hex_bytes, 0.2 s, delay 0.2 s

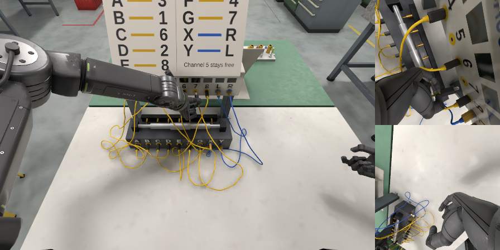R 437 436 231, -92 16 36, 17 98 1, 23, tips 14 15 90, 14 64 92, 6 37 63, -8 34 55, -18 33 50. L 44 472 452, 83 33 44, 38 -93 -2, 0, tips 13 -30 91, 18 -43 92, 5 -38 53, -9 -36 47, -18 -35 43. Base. Head 0 53. Camera 671, 0 80 61, 100 0 0

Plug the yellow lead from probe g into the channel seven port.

800800800800800800B558008008008008008008008008008008008008008008007FC8017FE7FF7F3803FFF800800800800800800800800800800800800800800800800800800800800
